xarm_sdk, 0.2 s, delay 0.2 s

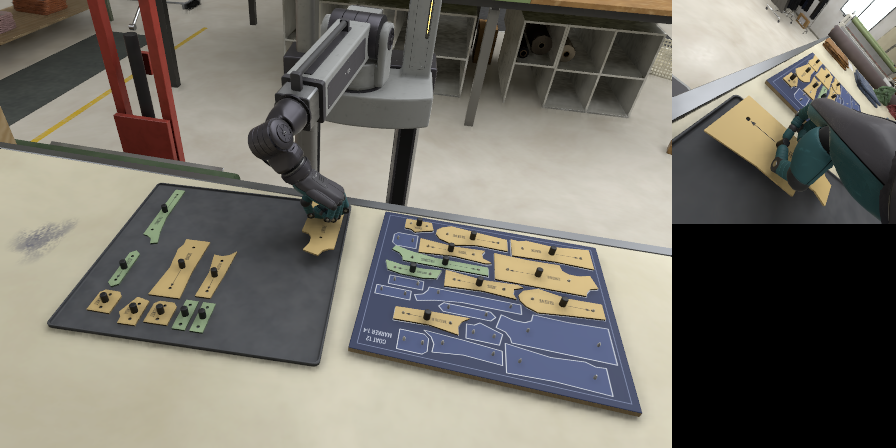R 525 -4 37, 0 0 -100, -4 100 0, 0, tips 18 36 104, 19 59 104, 7 32 76, -8 29 69, -17 30 61. Base. Camera 1341 106 685, -78 -8 -62, -14 99 4
arm.set_servo_cartesian([525.2, -4.4, 36.9, -179.9, 0.0, -177.5])
arm.set_gripper_position(0)
arm.move_thumb(18.1, 35.7, 103.9)
arm.move_index(19.1, 58.9, 104.3)
arm.move_middle(7.2, 32.1, 76.4)
arm.move_ring(-8.0, 28.8, 69.3)
arm.move_little(-16.6, 30.0, 60.7)
base.move(0.0, 0.0, 0.0)

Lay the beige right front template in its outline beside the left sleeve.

arm.set_servo_cartesian([554.5, 55.6, 55.7, -179.7, -0.1, -189.5])
arm.set_gripper_position(5)
arm.move_thumb(17.9, 38.4, 101.7)
arm.move_index(19.8, 53.8, 101.0)
arm.move_middle(6.9, 32.3, 73.8)
arm.move_ring(-8.1, 28.1, 66.2)
arm.move_little(-16.2, 30.6, 60.3)
base.move(0.1, 0.0, 0.0)
